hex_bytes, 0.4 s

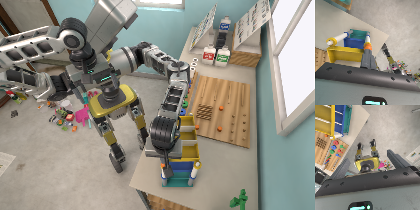R -216 430 403, 0 100 0, -85 0 -52, 110. L -1 605 231, 0 100 0, -99 0 11, 0. Base. Camera 929, -3 78 62, 100 4 0

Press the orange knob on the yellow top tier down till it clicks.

8008008008008008000008267F691F800800800FFF800800800
